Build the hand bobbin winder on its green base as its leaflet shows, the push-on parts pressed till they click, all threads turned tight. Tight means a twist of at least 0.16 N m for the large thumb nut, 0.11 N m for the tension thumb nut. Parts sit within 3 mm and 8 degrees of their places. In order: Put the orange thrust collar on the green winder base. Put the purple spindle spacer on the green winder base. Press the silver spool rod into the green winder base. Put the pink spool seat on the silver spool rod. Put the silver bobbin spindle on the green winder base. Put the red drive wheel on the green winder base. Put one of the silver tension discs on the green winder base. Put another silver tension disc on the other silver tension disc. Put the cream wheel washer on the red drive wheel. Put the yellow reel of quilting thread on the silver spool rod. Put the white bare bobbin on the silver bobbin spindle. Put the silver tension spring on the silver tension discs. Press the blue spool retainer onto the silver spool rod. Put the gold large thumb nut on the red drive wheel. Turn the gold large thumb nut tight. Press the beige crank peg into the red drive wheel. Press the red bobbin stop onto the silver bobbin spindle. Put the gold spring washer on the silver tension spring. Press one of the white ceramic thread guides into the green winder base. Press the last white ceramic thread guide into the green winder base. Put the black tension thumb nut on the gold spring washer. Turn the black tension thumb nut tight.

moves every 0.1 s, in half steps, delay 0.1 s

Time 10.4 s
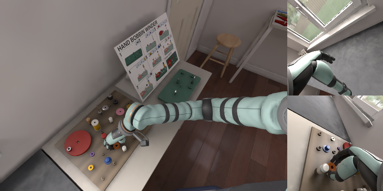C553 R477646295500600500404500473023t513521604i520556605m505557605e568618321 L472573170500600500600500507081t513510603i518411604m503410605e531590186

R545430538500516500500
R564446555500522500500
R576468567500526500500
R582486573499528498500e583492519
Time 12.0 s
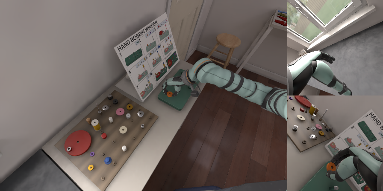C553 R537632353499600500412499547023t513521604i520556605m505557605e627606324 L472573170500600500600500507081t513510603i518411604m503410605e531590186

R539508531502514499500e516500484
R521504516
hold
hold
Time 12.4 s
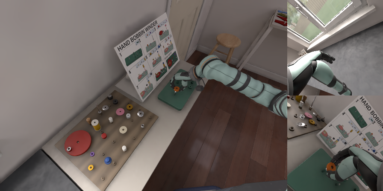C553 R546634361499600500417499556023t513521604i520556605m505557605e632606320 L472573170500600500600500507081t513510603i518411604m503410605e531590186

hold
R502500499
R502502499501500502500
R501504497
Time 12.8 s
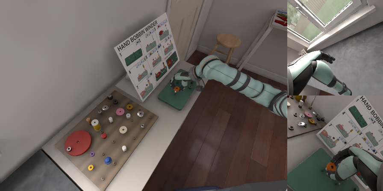C553 R546635362499600500417499556023t513521604i520556605m505557605e632606320 L472573170500600500600500507081t513510603i518411604m503410605e531590186

R501504497499502503500
R501504497
R502504499
R502502499
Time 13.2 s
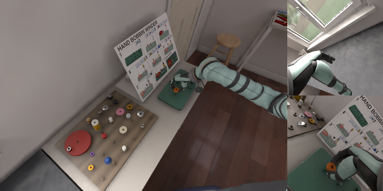C553 R546636361498600500418498557023t513521604i520556605m505557605e632607319 L472573170500600500600500507081t513510603i518411604m503410605e531590186

hold
hold
R503506498
R503518498
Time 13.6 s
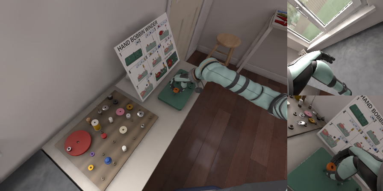C553 R546637361498600500418498557023t513521604i520556605m505557605e632607318 L472573170500600500600500507081t513510603i518411604m503410605e531590186

R501522497
R501522497
R502522499
R502520499
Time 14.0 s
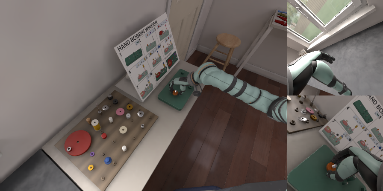C553 R546643361498600500418498557023t513521604i520556605m505557605e631610316 L472573170500600500600500507081t513510603i518411604m503410605e531590186

hold
R502500499
R502498499
hold
Rt500504499m500498499
Rt500501500i500499500m500499500
R502496499t500499500i500501500m500501500
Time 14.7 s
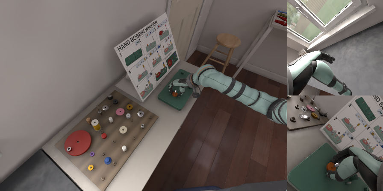C553 R546645361498600500418498557023t513521604i520556605m505557605e631611315 L472573170500600500600500507081t513510603i518411604m503410605e531590186

R502494499t500499500i500502500m500501500
R500492496501498502500t500498500i500502500m500502500
R490484487500494500500t500498500i500503500m500503500
R475476477500490500500t500496500i500504500m500504500
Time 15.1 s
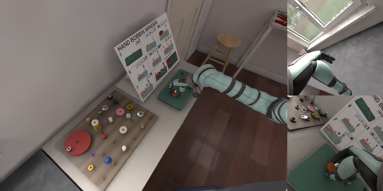C553 R545645361498600500417498556026t513520604i520558605m505558605e631610315 L472573170500600500600500507081t513510603i518411604m503410605e531590186

R451474459500482500500t500497500i500504500m500504500e472506519
R430478443502474499500
R422484437500470500500
R419488436500470500500
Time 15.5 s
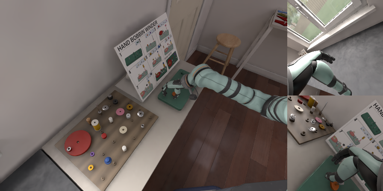C553 R535640353499600501411498545034t513516604i520563605m506563605e625611319 L472573170500600500600500507081t513510603i518411604m503410605e531590186

R421490435500470500500
R420492433498470501500e431514524
R421494435498470501500e426514520
R421492435500470500500e422510517
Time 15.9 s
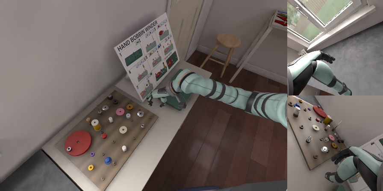C553 R517639338499600500403499523034t513516604i520563605m506563605e611614325 L472573170500600500600500507081t513510603i518411604m503410605e531590186

R420494433500468500500e417508513
R421496435498468501500e416506507
R421496435498470501500e414506504
R422496437501472502500e413504497
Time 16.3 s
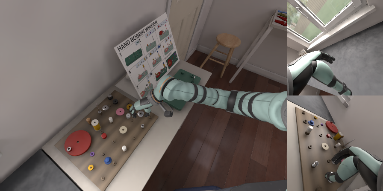C553 R499639323500600500400500499034t513516604i520563605m506563605e593615328 L472573170500600500600500507081t513510603i518411604m503410605e531590186

R423496439501472502500e413500490
R424494438498470501500e413498486
R427496438498472501500
R428498440498474501500
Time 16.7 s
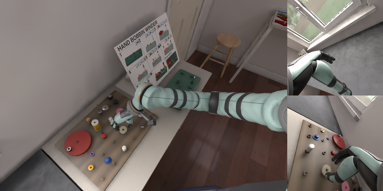C553 R482639309500600500403500477034t513516604i520563605m506563605e573615326 L472573170500600500600500507081t513510603i518411604m503410605e531590186

R429498442498474501500
R433498444501474502500
R436498445501474502500
R439500447498476501500
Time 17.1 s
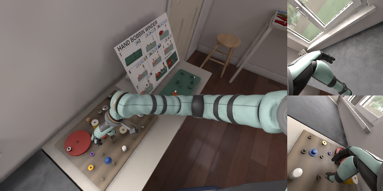C553 R466639296500600501409500458034t513516604i520563605m506563605e556613320 L472573170500600500600500507081t513510603i518411604m503410605e531590187

R450502457498482501500
R466504469499488503500
R484502484499494503500
R497498495500498500500
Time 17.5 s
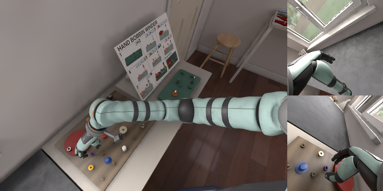C553 R455640287500600500416500445034t513516604i520563605m506563605e544610314 L472574170500600500600500507081t513510603i518411604m503410605e531590187

R503496498
hold
Rt500502500i500497500m500497500
Rt500505500i500495500m500495500
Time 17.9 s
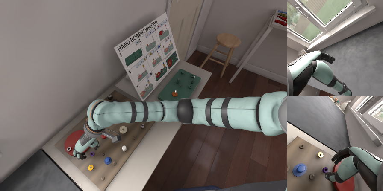C553 R454640286500600500417500444034t513516604i520563605m506563605e543609313 L472573170500600500600500507081t513510603i518411604m503410605e531590187

R502502499i500495500m500495500
R503516498t500501500i500499500m500499500e502508487
R505526497t500505499i500497499m500497499
R503528498t499499500i500499500m500499500
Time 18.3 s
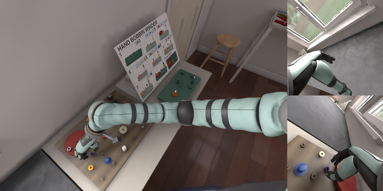C553 R454643286500600500417500444026t513520604i520558605m506559605e543610312 L472573170500600500600500507081t513510603i518411604m503410605e531590187

R503524498t500504499i500497499m500497499
R502512499t500508498i499495499m500495498
Rt500499500i500501500m499500500
Rt500502500i500499500m500499500
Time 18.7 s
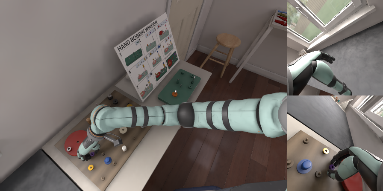C553 R454648286500600500417500444016t513526603i519554604m505554604e544612311 L472573170500600500600500507081t513510603i518411604m503410605e531590187

R503496498t500496502i501503501m500503502
Rt500499501i500500501m500499501
Rt500502501i500497501m500496501
Rt500504500i500495500m500495500
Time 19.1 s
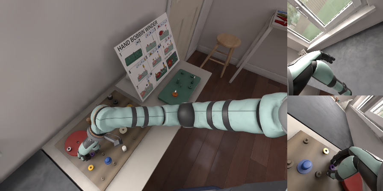C553 R455648286500600500417500444020t513523604i520556605m505555605e544612311 L472573170500600500600500507081t513510603i518411604m503410605e531590187

Rt500504500i500494500m500494500
Rt500504500i500494500
Rt499500500i500498500m500499500
Rt500504498i500498498m500498498
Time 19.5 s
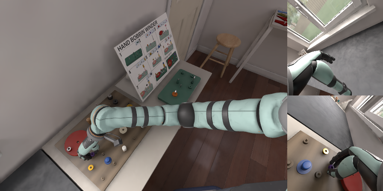C553 R454648286500600500417500444012t513527605i520551606m505551606e544612311 L472573170500600500600500507081t513510603i518411604m503410605e531590187

Rt500505498i500499499m500497498
R503496501t500506498i500498499m500496498
R509480508500502500500t500506499m500496499
R520466518501506502500
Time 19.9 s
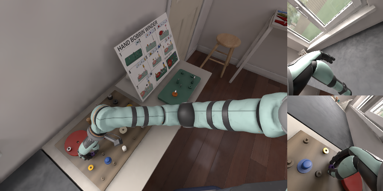C553 R455648287500600500417500444010t513528604i520550605m505550605e544612311 L472573170500600500600500507081t513510603i518411604m503410605e531590187

R543464542501512502500t500505499i499498500
R563468565500516500500
R573476573499518498500
R575484577499520498500e572504541
